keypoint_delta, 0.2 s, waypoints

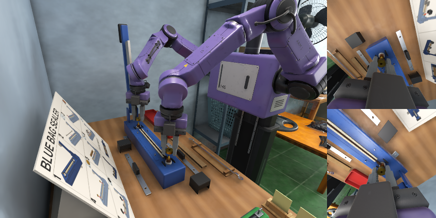R -104 318 682, 0 100 0, -99 0 16, 24. L 29 319 445, 0 100 0, -99 0 16, 24. Base. Camera 1231, 1 37 93, 100 -3 0

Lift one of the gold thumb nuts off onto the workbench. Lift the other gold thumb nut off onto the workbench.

R544492493488500491514500508 L538490508513500510487500492
